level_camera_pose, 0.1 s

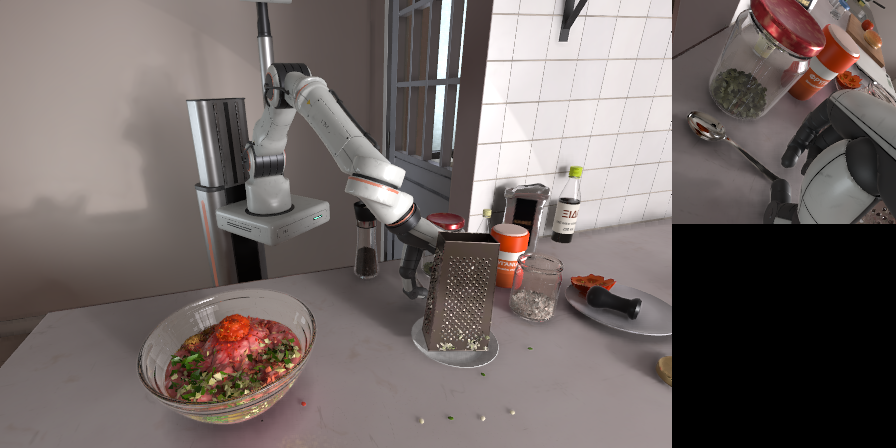R 185 400 613, 0 100 -3, 97 0 24, 6, tips 25 47 156, 25 86 156, 9 62 99, -14 58 88, -30 55 80. Camera 408, -1 35 93, 100 3 0
R546600403500600497597500524006t500500500i500500500m500500500r500500500l500500500

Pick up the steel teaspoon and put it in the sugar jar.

R547600402500600496597501525009t500497500i499502500m500500503r500500502l501499503
